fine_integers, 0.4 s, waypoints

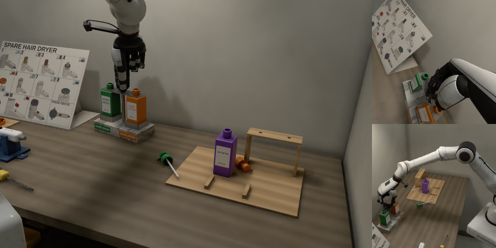R 697 372 999, 0 0 -100, 58 82 0, 18, tips 21 45 176, 34 84 179, 8 84 177, -14 58 83, -30 57 75. Base. Camera 61 -552 1306, 67 65 -37, 71 -71 4
69714,37167,99892,-9484,-29943,-74,1803,2081,4474,17624,3438,8408,17852,826,8406,17742,-1380,5791,8299,-3022,5681,7512,0,0,0

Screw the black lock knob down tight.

69662,37142,99864,-12208,-28929,-50,316,2322,6111,17176,3264,7493,17562,802,7782,17426,-1468,6056,7970,-3059,5970,7225,-8,15,-1
